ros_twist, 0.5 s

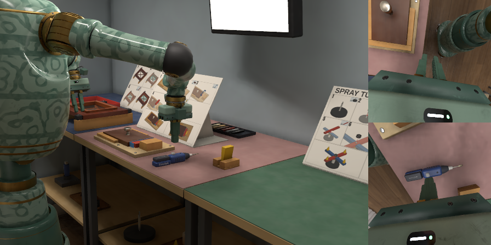R 401 -346 86, -2 1 -100, 94 -33 -2, 0. L 375 129 135, -11 -36 -93, -95 32 -1, 15. Base. Camera -733 -1250 486, 77 59 -23, 61 -79 1

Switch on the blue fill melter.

right_twist: {linear: {x: -0.013, y: 0.001, z: -0.048}, angular: {x: -0.01, y: -0.01, z: 0.02}}
right_gripper: {position: 0.000}
left_twist: {linear: {x: 0.000, y: 0.000, z: 0.000}, angular: {x: 0.00, y: 0.00, z: 0.00}}
left_gripper: {position: 0.015}
cmd_vel: {linear: {x: 0.000, y: 0.000}, angular: {z: 0.000}}
